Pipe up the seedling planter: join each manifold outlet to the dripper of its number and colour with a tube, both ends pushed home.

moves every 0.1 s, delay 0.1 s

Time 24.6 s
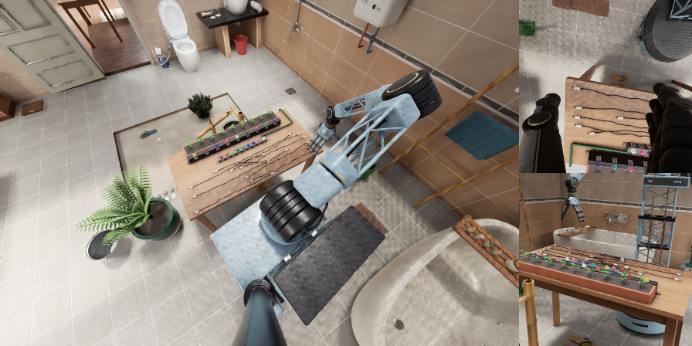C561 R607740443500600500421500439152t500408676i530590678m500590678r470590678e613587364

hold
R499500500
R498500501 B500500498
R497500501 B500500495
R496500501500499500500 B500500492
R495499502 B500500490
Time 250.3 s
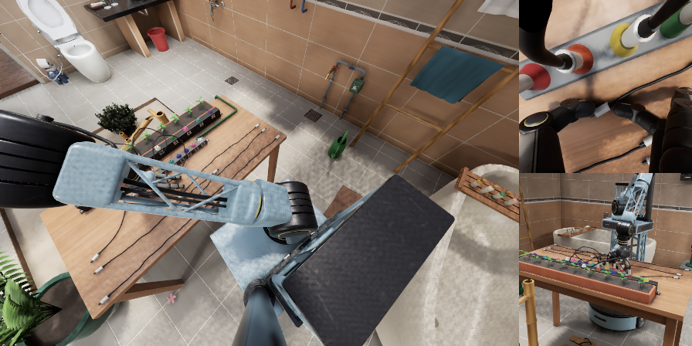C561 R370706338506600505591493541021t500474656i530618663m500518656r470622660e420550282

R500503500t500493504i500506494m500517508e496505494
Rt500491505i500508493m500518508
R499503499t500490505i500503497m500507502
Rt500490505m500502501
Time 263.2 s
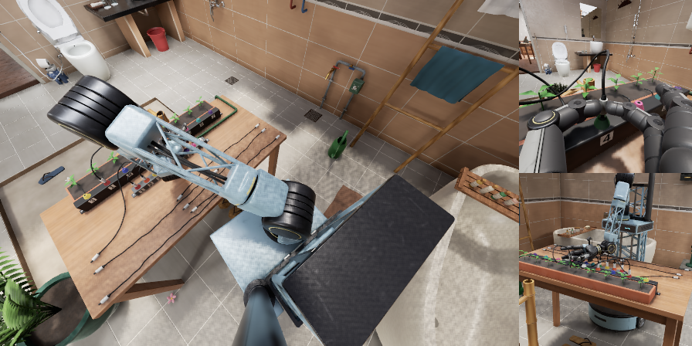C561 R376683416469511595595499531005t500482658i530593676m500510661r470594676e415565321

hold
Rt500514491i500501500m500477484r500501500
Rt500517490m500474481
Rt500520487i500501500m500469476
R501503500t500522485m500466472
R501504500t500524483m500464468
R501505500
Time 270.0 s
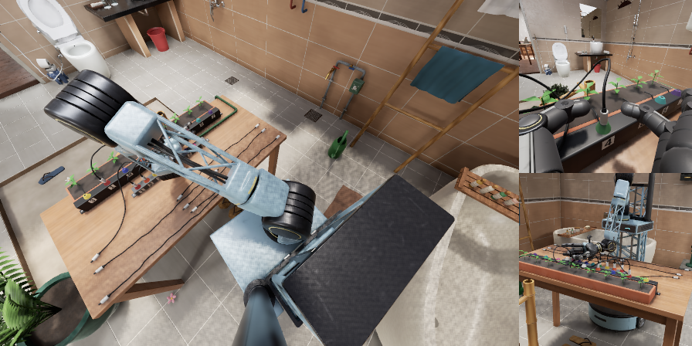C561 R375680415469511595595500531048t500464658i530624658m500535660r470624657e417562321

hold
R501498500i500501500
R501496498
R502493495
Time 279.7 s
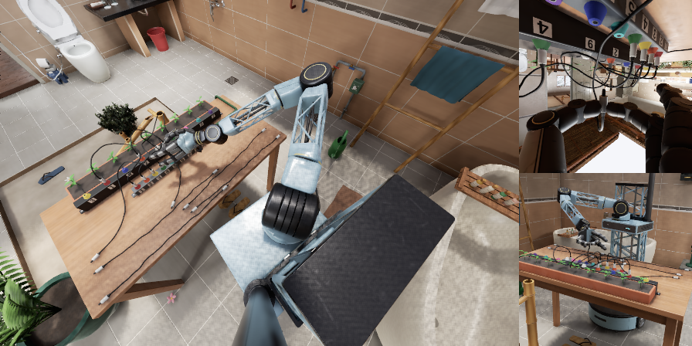C561 R382669382403523500500500400006t500482658i530595676m500511658r470595676e555604407

R492543495
R498526498
R500512499
hold
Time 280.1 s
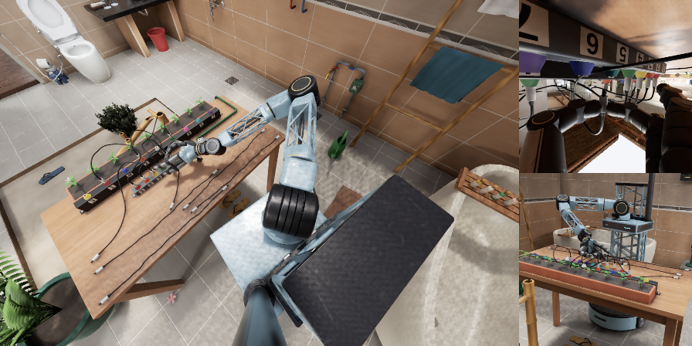C561 R379684380403523500500500400006t500482658i530595676m500511658r470595676e546618410

hold
hold
hold
hold
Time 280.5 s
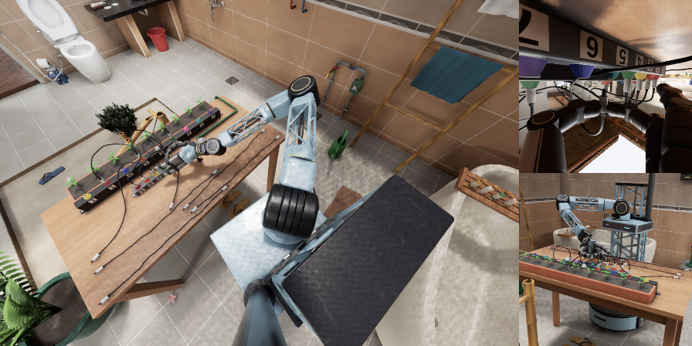C561 R379685380403523500500500400006t500482658i530595676m500511658r470595676e546618410

hold
hold
hold
hold
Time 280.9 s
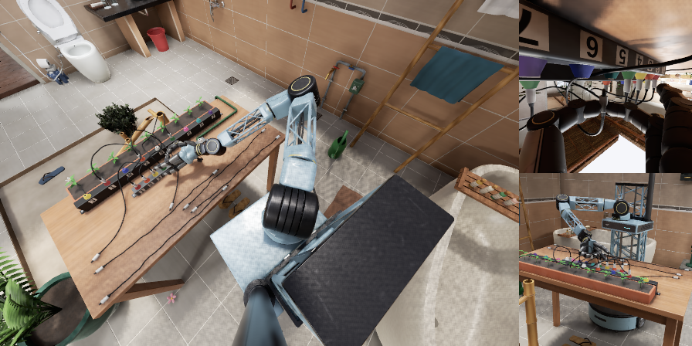C561 R379685380403523500500500400006t500482658i530595676m500511658r470595676e546618410

hold
hold
hold
hold
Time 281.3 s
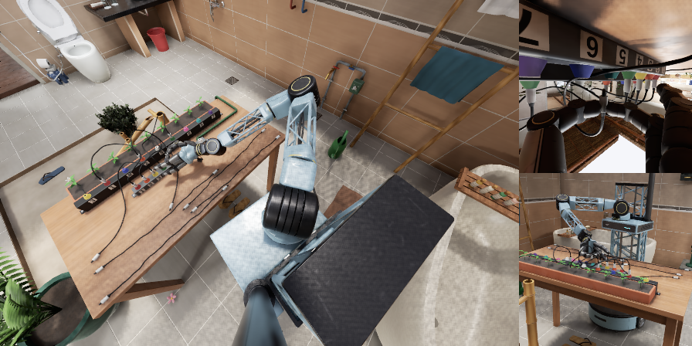C561 R379685380403523500500500400006t500482658i530595676m500511658r470595676e546618410

hold
hold
hold
R499503495
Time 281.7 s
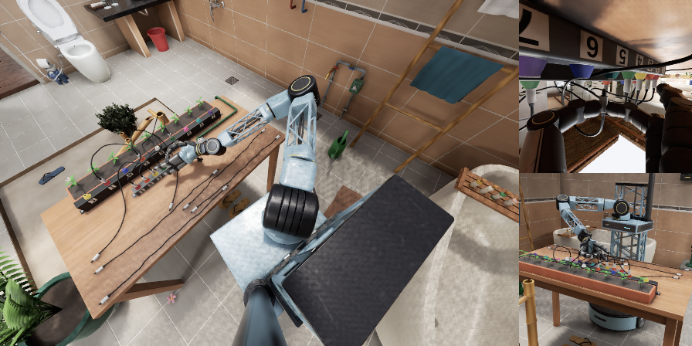C561 R379685380403523500500500400006t500482658i530595676m500511658r470595676e546618410

R498506491499500501500
R498507493t500523484m500467472
R500507498e497502501
R500505500e495495501
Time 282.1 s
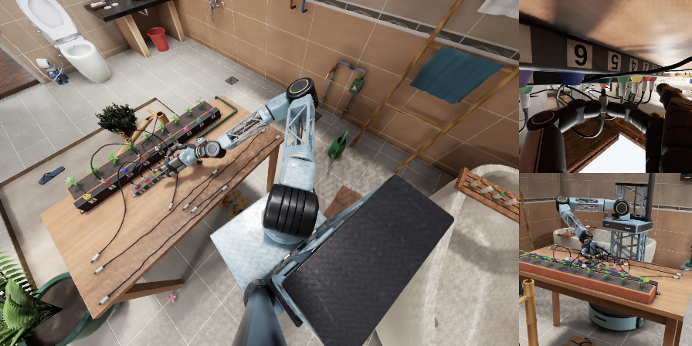C561 R379687378403523500500499400006t500482658i530595676m500511658r470595676e545621410

R499505500e494495501
R500504500e498497501
R500503500e498502500
R500503500e499503500
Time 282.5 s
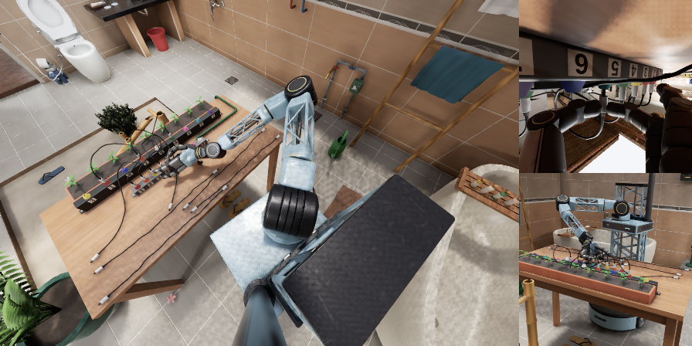C561 R379688378403523500500499400006t500482658i530595676m500511658r470595676e543619411

R500503500e499503500
Re500502500
hold
hold
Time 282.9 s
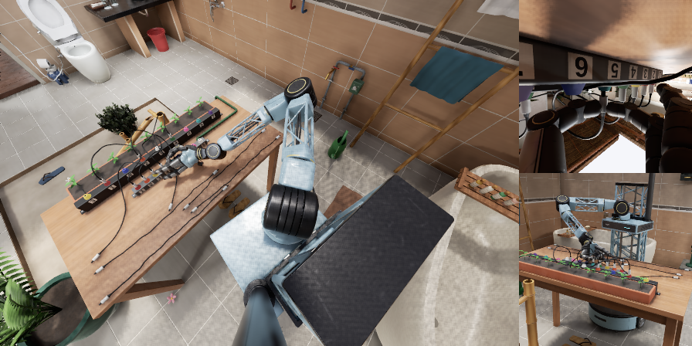C561 R379690378403523500500499400006t500482658i530595676m500511658r470595676e543621411

hold
hold
hold
hold
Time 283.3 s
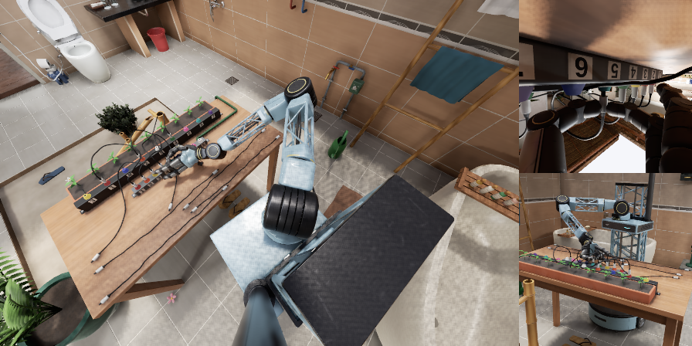C561 R379690378403523500500499400006t500482658i530595676m500511658r470595676e543620411

hold
hold
R499503500
R499504500
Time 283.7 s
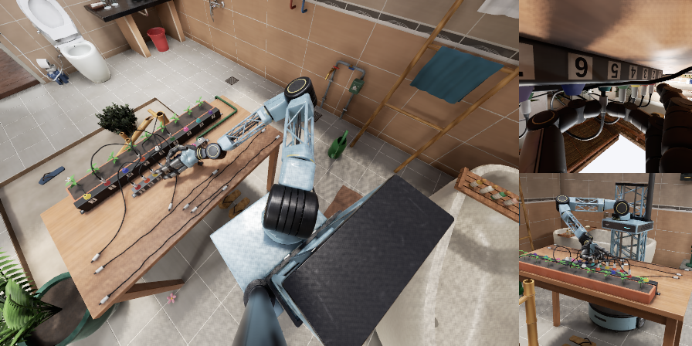C561 R379690378403523500500499400006t500482658i530595676m500511658r470595676e543620411

R500505500
R500505500
R500505500
hold
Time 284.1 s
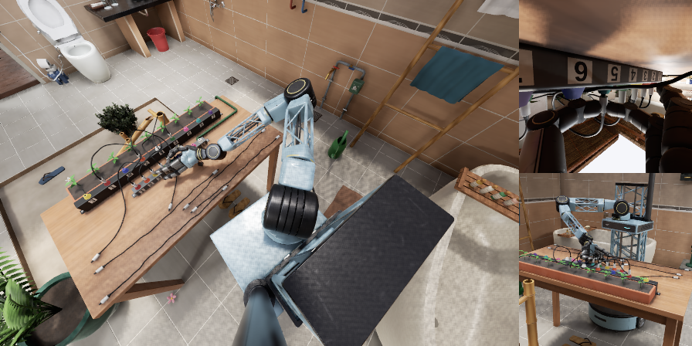C561 R378691378403522500500499400006t500482658i530595676m500511658r470595676e543622411

hold
R500502500t500518489m500473480
R500500500t500506496m500490494
Rt500499500m500499500
R499499500m500501500
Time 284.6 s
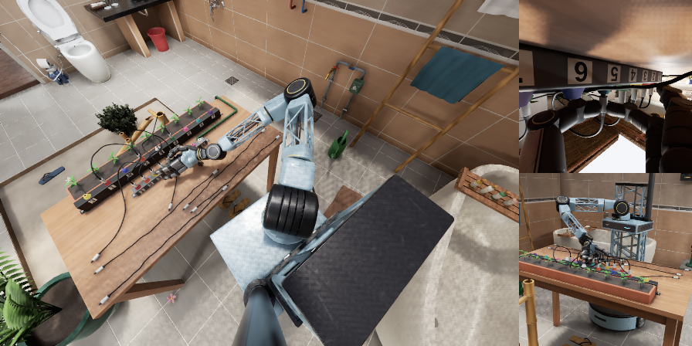C561 R379691378403523500500499400006t500481658i530595676m500511658r470595676e543621411

R499495500t500499500
R498491500t500499500m500502500
R498490501501500500500t500496500m500504500
R498493502t500493500i500510495m500508501r500510495e499493500
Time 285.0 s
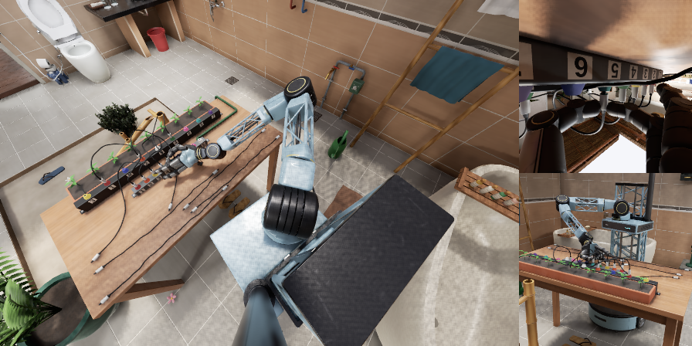C561 R378689378403523500500499400008t500480658i530595676m500512659r470595676e542619411

R498496502t500495500i500517491r500519489e501499500
Rt500498500i500520488m500506501r500520488
Rt500501500i500516489r500519487
Ri500513490r500513491
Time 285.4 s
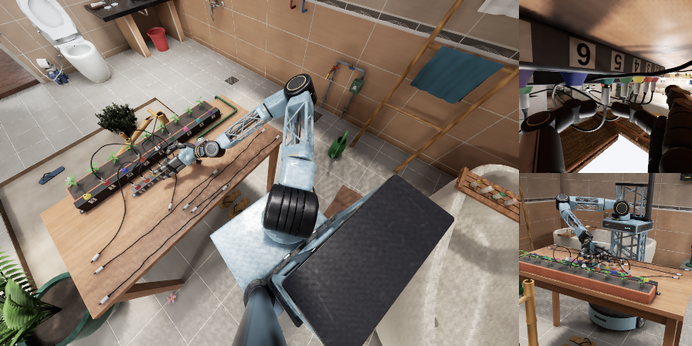C561 R377687378403523500500500400021t500475658i530609669m500519660r470610668e542618411

Rt500504500i500511491m500498500r500509493
R499501499t500506500i500507494m500495500r500505496
R498501499
Rt500504500m500495500
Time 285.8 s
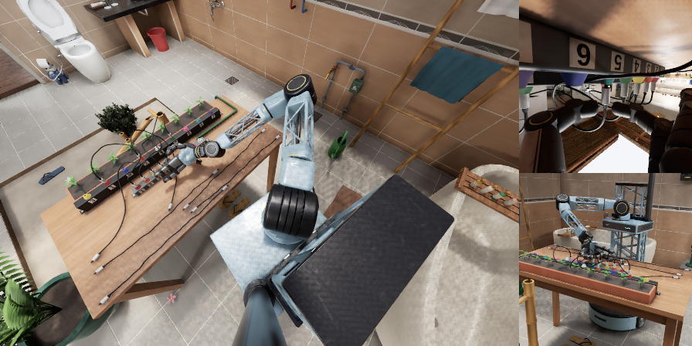C561 R377687378403523500500500400017t500478658i530623658m500519660r470624658e542618411

Rt500503500m500495500
Rt500503500m500495500
Rt500504500m500495500
Rt500499500m500499500
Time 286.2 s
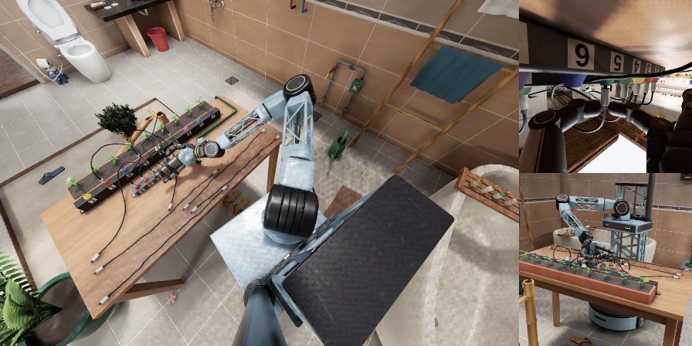C561 R377687378403523500500500400008t500482658i530624657m500513660r470625657e542618411

Rt500506496i500497503m500490494r500498502
R501501500t500512492i500494505m500480487r500494505
R503501500t500517488i500493506m500474481r500491508
R503504500t500519488i500492506m500472479r500492507
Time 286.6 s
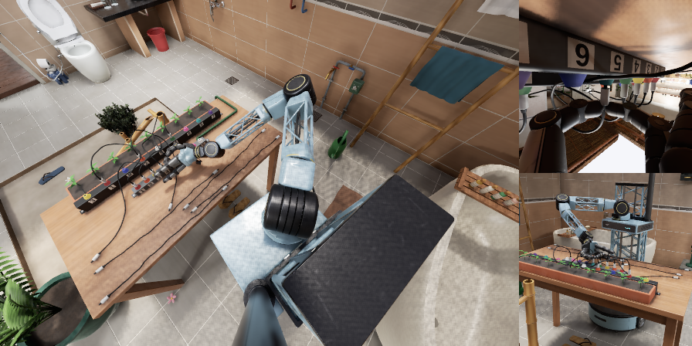C561 R377687378403523500500500400002t500485657i530621660m500510659r470621660e542618411

R502507500t500520487i500492506m500469476r500492506
R502510500t500522485i500492506m500467473r500492506
R502512499t500522485i500492505m500466472r500493505
R502514499i500492505
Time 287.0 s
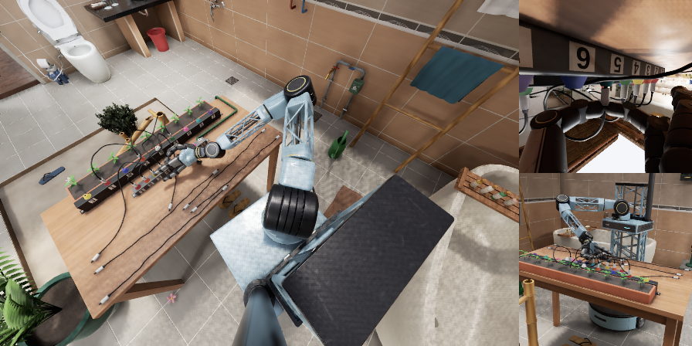C561 R378688378403522500500500400000t500486656i530612667m500509659r470609669e542619411

R502513500t500523485i500492505m500465472
R502516500i500492505
R502518500i500492505m500465471
R502514499
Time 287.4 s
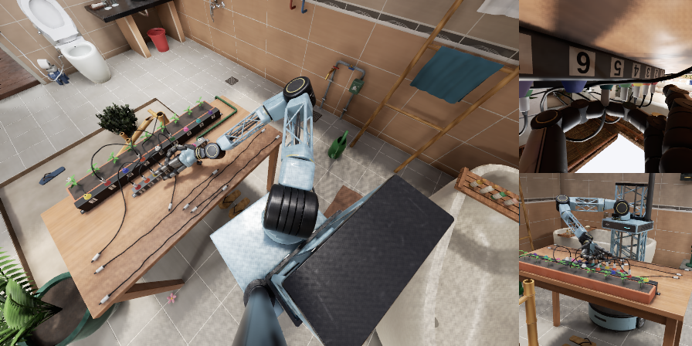C561 R377689379402522500500501400000t500486657i530602673m500510659r470606671e541620411

R502509499
R502508499
hold
hold
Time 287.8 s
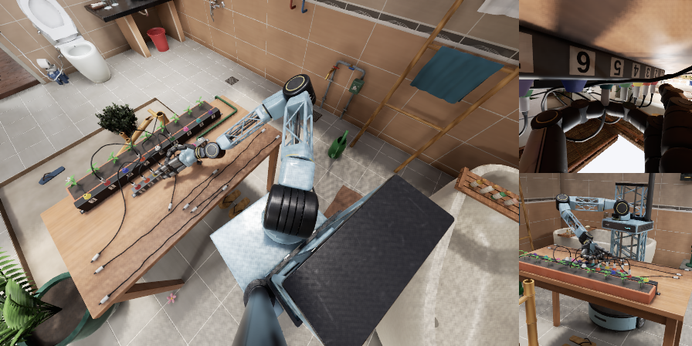C561 R377688378403523500500501400000t500486657i530598675m500509660r470606671e541618411

R501503500e504509499
R500500500
R500498500
R500497500
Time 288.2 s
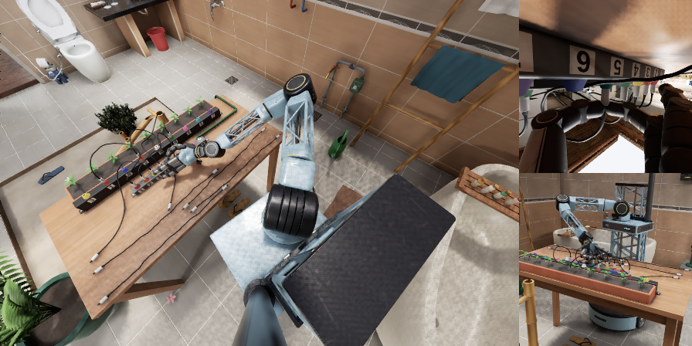C561 R378687378403523500500500400000t500487657i530598675m500510660r470606671e542617411

hold
Rt500520486i500498500m500467475r500500499
Rt500519488m500470478
Rt500521486m500467474r500502499
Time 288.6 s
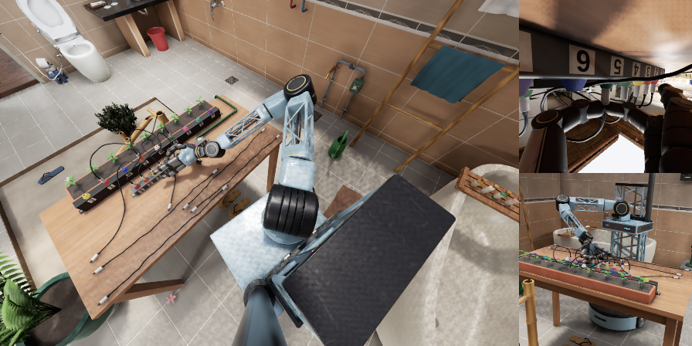C561 R378687378403523500500500400000t500487657i530596676m500509660r470604673e542618411

Rt500522485i500498501m500466473r500506496
Rt500512491i500506497m500478483r500506497
Rt500493498i500519489m500503495r500510493
Rt500479502i500522486m500522500r500515489
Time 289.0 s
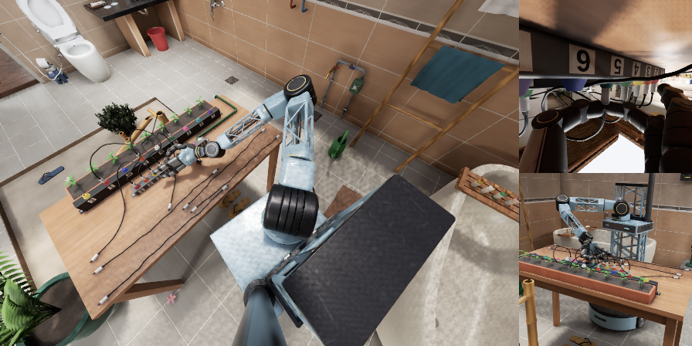C561 R378687378403522500500500400000t500486657i530598675m500510660r470606672e542618411

R501497499t500475502i500516490m500527501
R502497500t500479503i500513491m500524503r500509492
R505495500t500489501i500508494m500511501r500507494
R516488500t500497500i500506495m500503500r500506495
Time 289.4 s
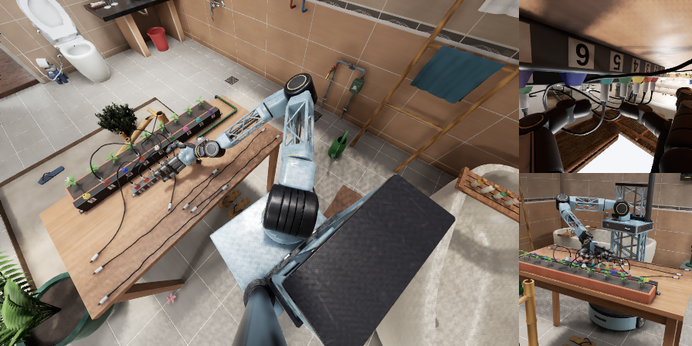C561 R378686378403523500500500400047t500464659i530620661m500534660r470619662e542617411

R529480500
R539467499t500501499m500499500e545474486
R542456498501499499500e551466480
R532448496502496497500e543454478
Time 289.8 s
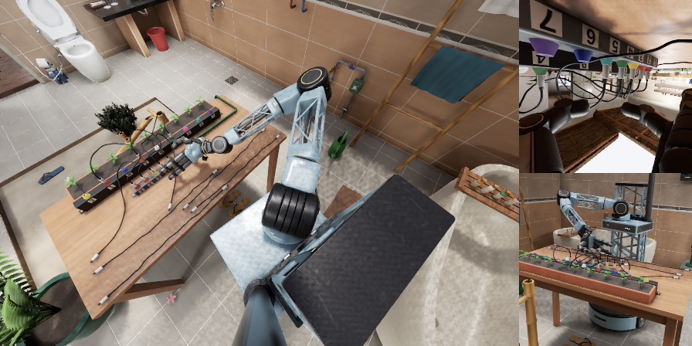C561 R391675378403523500500500400049t500463658i530624658m500535660r470624658e554609407

R519445495504492495500
R507450486506488492500
R500458475508485490500
R495466465509483488500
